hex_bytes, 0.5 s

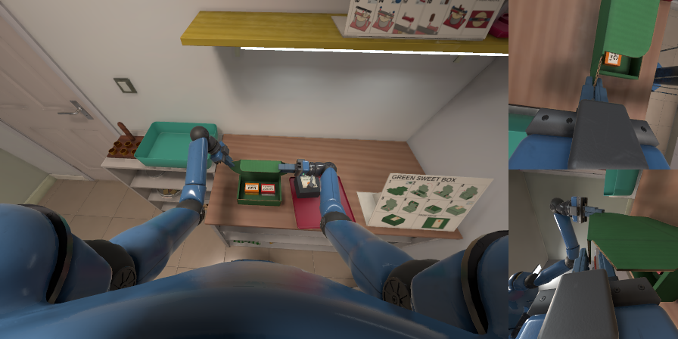R 126 670 451, -100 1 5, 2 97 25, 22. L -116 700 499, 49 87 -3, -5 0 -100, 6. Base. Camera 1735, 0 83 55, 100 0 0

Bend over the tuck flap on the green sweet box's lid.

7EC7B363272F798794C43800800800800800800F2F800800800
